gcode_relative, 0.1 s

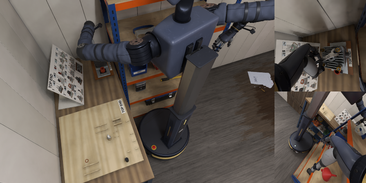R 17 -467 242, 0 0 -100, 13 99 0, 96, tips 15 -12 123, 21 106 124, 4 106 125, -13 107 122, -28 104 102. L 617 283 199, -41 6 -91, -87 -31 38, 2, tips 18 -34 107, 19 -56 108, 6 -45 63, -10 -43 56, -22 -42 51. Base. Camera -416 558 1135, 47 -30 -83, -58 -81 -4

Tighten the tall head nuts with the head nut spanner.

T2 G91 G1 X-0.9 Y1.6 Z1.3 A0.0 B0.0 C0.0 S0.0
